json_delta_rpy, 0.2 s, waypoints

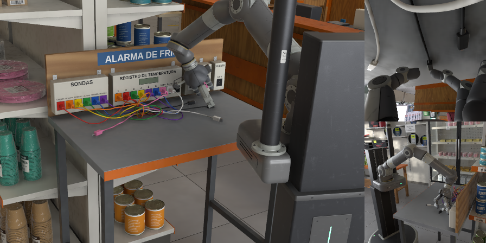R 680 115 27, -2 -50 -86, 99 -10 3, 22, tips 0 -24 158, 30 125 157, 0 21 160, -30 125 157. Camera -1175 636 687, 91 -20 -36, -20 -98 4

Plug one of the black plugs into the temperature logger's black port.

{"arm": {"position": {"x": 5.4, "y": 1.7, "z": -12.1}, "rotation": {"roll": -0.1, "pitch": -0.1, "yaw": 0.0}, "grip": 0.15, "thumb": {"thumb_x": 0.0, "thumb_y": -0.7, "thumb_z": 0.1}, "index": {"index_x": 0.0, "index_y": 0.2, "index_z": -0.3}, "middle": {"middle_x": 0.0, "middle_y": 1.3, "middle_z": 0.3}, "ring": {"ring_x": 0.0, "ring_y": 0.2, "ring_z": -0.2}}}
